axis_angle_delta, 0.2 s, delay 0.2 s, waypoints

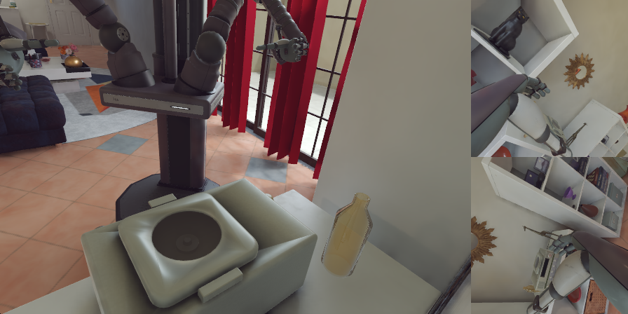R 565 -106 309, 17 98 8, 93 -14 -35, 114, tips 15 -24 138, 21 109 141, 4 109 141, -13 110 136, -28 110 118. L 204 443 347, 86 -51 3, -49 -83 -26, 114, tips 15 24 138, 21 -109 141, 4 -109 140, -13 -110 136, -28 -110 118. Camera 1151 447 447, -87 -9 -48, -15 99 8

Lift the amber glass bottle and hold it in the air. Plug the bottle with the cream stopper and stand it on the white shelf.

right position: 0.0 3.9 -1.2; rotation: -0.94 0.31 -0.11 10.6; gripper: 7.6; thumb: 0.0 2.3 0.2; index: 0.0 -2.2 0.0; middle: 0.0 -2.2 0.0; ring: 0.0 -2.2 0.0; little: 0.1 -2.0 0.2
left position: 3.5 -2.2 -1.3; rotation: 0.21 0.94 0.27 9.6; gripper: 8.8; thumb: 0.0 -1.6 0.2; index: 0.0 1.5 0.0; middle: 0.0 1.5 0.0; ring: 0.0 1.5 0.0; little: 0.1 1.3 0.2
